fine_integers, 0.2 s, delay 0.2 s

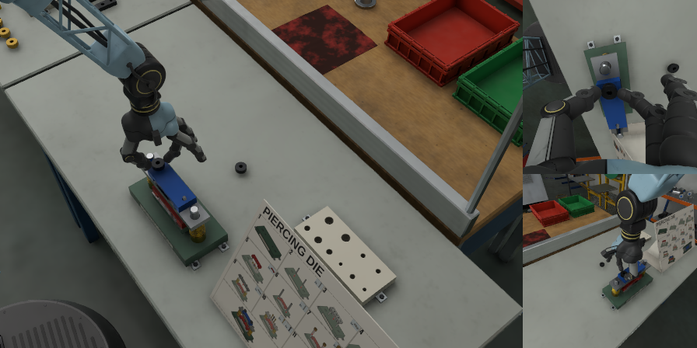R 546 49 1024, 0 0 -100, 100 -4 0, 27, tips 0 -27 175, 30 94 177, 0 23 177, -30 95 176. Base. Camera 388 -820 2118, 26 53 -80, 90 -43 0
54622,4908,102421,22686,21725,-27,2700,0,-2714,17517,3034,9432,17656,0,2316,17671,-3034,9501,17596,0,0,0

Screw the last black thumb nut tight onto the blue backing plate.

60186,5180,104401,20287,23998,-18,4200,0,-3409,17538,3034,11915,16194,0,3128,17719,-3034,11721,16241,-1,0,-1
